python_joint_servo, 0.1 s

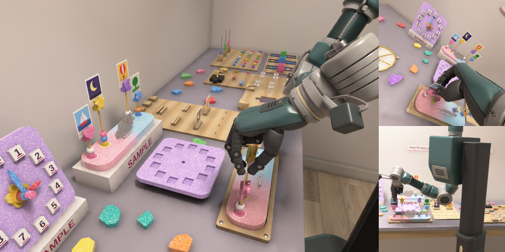R joints 29 -3 -54 100 -22 -115 76, 488 67 963, 8 -4 -100, 81 -57 9, 3, tips 14 37 124, 24 54 126, 6 56 125, -10 43 56, -22 41 51. Torso joints 802. Base. Camera 669 381 1255, -20 -83 -52, -97 23 1
arm.servo_j([0.514, -0.049, -0.939, 1.748, -0.390, -2.008, 1.329])
arm.gripper.move(0.003)
arm.move_thumb(0.014, 0.037, 0.124)
arm.move_index(0.024, 0.054, 0.126)
arm.move_middle(0.006, 0.056, 0.125)
arm.move_ring(-0.010, 0.043, 0.056)
arm.move_little(-0.022, 0.041, 0.051)
torso.move(0.802)
base.move(0.000, 0.000, 0.000)

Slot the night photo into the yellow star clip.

arm.gripper.move(0.012)
arm.move_thumb(0.015, 0.034, 0.124)
arm.move_index(0.024, 0.061, 0.126)
arm.move_middle(0.006, 0.060, 0.125)
arm.move_ring(-0.010, 0.041, 0.060)
arm.move_little(-0.022, 0.041, 0.053)
